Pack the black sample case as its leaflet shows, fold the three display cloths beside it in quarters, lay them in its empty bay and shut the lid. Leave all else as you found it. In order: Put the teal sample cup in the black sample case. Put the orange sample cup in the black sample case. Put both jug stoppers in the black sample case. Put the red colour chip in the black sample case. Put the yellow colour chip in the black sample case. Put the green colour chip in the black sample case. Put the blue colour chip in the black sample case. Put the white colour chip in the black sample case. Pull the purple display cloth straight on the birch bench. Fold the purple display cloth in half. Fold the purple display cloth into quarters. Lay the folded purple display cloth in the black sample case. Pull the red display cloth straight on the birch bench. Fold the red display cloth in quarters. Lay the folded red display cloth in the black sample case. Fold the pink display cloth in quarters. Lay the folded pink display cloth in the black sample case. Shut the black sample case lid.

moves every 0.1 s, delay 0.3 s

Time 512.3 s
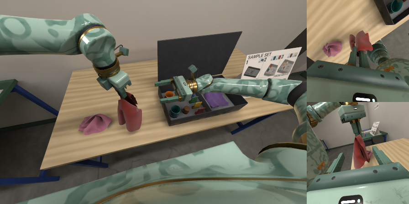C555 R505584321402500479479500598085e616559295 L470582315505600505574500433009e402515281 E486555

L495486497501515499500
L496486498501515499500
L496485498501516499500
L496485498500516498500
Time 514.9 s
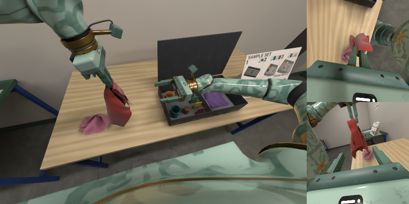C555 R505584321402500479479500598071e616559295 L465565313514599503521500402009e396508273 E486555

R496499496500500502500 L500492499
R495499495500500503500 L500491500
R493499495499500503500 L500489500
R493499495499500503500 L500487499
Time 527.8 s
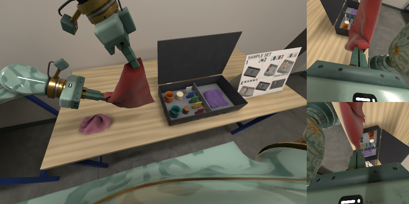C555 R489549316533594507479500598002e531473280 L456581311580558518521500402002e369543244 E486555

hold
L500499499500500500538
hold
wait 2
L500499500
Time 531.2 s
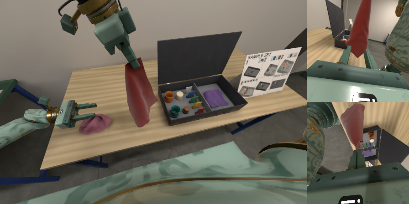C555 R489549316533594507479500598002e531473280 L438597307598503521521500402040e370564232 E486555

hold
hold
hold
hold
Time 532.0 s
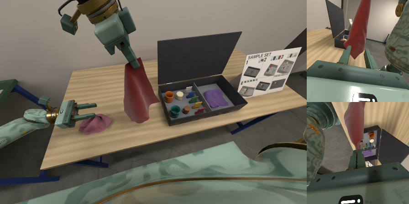C555 R489549316533594507479500598002e531473280 L438597307598503521521500402040e370564232 E486555

hold
hold
hold
hold
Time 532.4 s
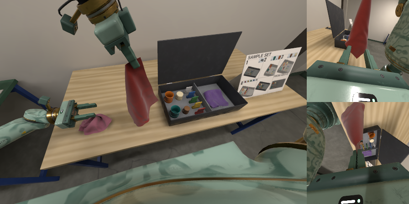C555 R489549316533594507479500598002e531473280 L438597307598503521521500402040e370564232 E486555

hold
hold
hold
hold
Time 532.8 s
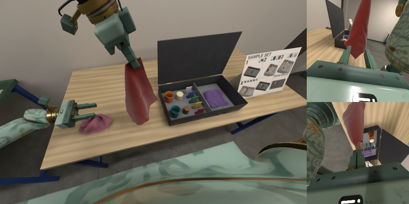C555 R489549316533594507479500598002e531473280 L438597307598503521521500402040e370564232 E486555

hold
hold
hold
hold
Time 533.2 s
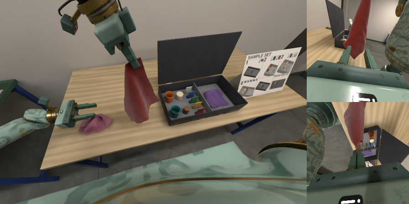C555 R489549316533594507479500598002e531473280 L438597307598503521521500402040e370564232 E486555

hold
hold
hold
hold
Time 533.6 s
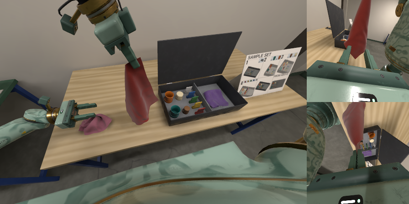C555 R489549316533594507479500598002e531473280 L438597307598503521521500402040e370564232 E486555

hold
hold
R500500499500499500500
R500499499500498500500e503501504
R501499500500496500500e505501506
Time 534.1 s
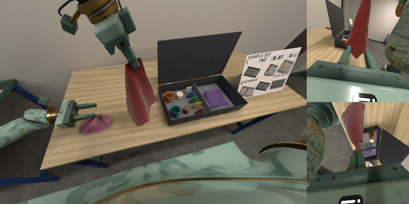C555 R489549316533594507479500598002e531473280 L438597307598503521521500402040e370564232 E486555

R501499500500494499500e505501506
R500499500501492499500e506501507
R500499499501491499500e507502508
R500499499501489499500e508502509
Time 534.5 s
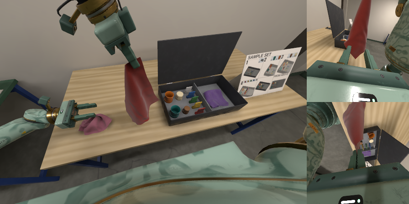C555 R489548316533594509475500597002e532474282 L438597307598503521521500402040e370564232 E486555

R500498500501487499500e509502509
R500498500501486498500e508503509
R500499500501485498500e508503508
R500498499501484498500
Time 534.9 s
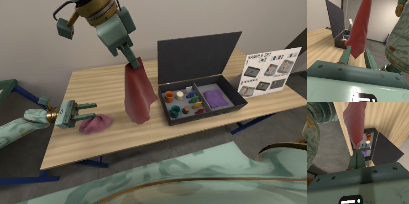C555 R488548316533593515460499592002e536474286 L438597307598503521521500402040e370564232 E486555

R500498499501484499500
R499498499501484499500
R499498499501484498500
R500498499501485498500
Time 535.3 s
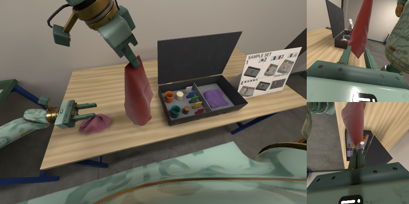C555 R488547316531592524440499580002e539474287 L438597307598503521521500402040e370564232 E486555

R499498500501485499500
R499498500501484499500
R500498500502484499500
R500498499502485499500
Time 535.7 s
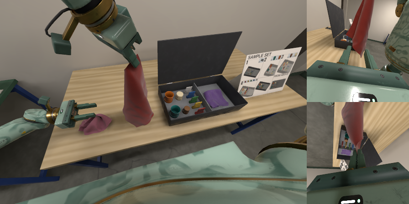C555 R488547316526591532423499564002e541473287 L438597307598503521521500402040e370564232 E486555

R499498499501485499500
R499498500501484499500
R500498500502484500500
R500498499502484500500
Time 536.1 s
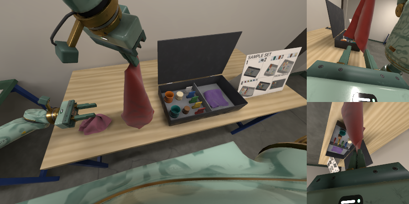C555 R487546316519590540410499544002e545472286 L438597307598503521521500402040e370564232 E486555

R499498499502484500500
R499498500502485500500
R500498500502485500500
R500498499502484500500
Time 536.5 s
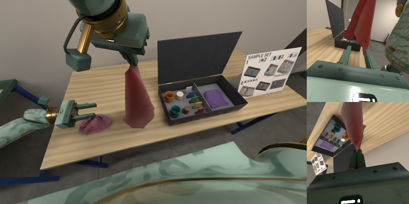C555 R487545316509588546402499522002e550471287 L438597307598503521521500402040e370564232 E486555

R499498499502484500500
R499498499501484500500
R500498499501484499500
R500498500502485500500
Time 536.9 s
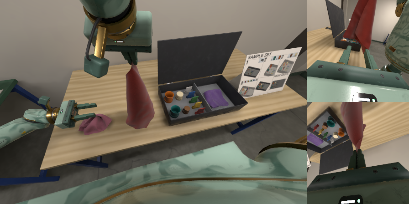C555 R487545316498587550400498498002e556471288 L438597307598503521521500402040e370564232 E486555

R499498499502485501500
R499498499502484500500
R499498499502484500500
R500498500501484501500
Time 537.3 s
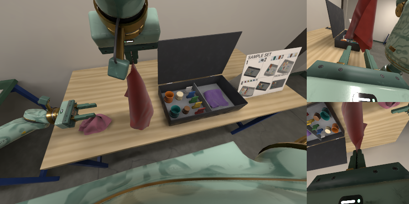C555 R486544316486586550403499475002e563473290 L438597307598503521521500402040e370564232 E486555

R500498500501484501500
R500499500501484501500
R499498500501485501500e516507505
R499498499501485501500
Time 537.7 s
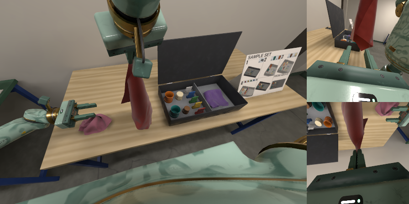C555 R486543316474584547412499452002e570476293 L438597307598503521521500402040e370564232 E486555

R499498499501484501500
R499498500501484502500
R499498500501484502500
R500498499501484501500
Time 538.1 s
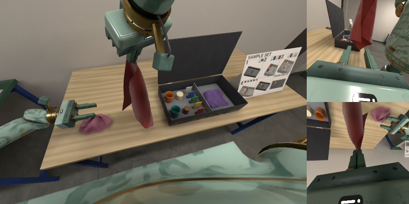C555 R486543315462583541425499433002e577479295 L438597307598503521521500402040e370564232 E486555

R500498499501485501500
R500498499501485501500
R500499499501486501500
R500499500501488501500
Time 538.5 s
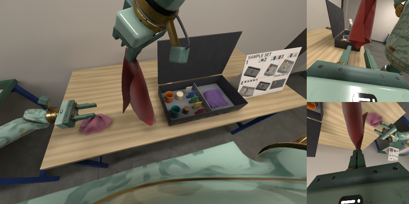C555 R485542315452582532444499417002e583485299 L438597307598503521521500402040e370564232 E486555

R500499499500490501500
R500498499500492501500
R500499499500493501500
R500499499500495500500
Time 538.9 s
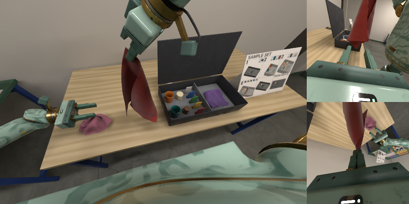C555 R485541315445580523461500408002e587490302 L438597307598503521521500402040e370564232 E486555

hold
R500500500500499500500
R500500499
hold
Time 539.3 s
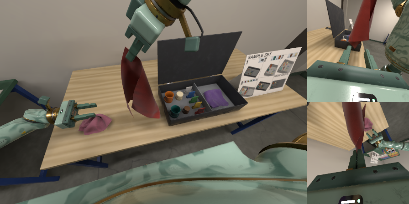C555 R485541315443580518469500405002e588492303 L438597307598503521521500402040e370564232 E486555

hold
hold
hold
hold
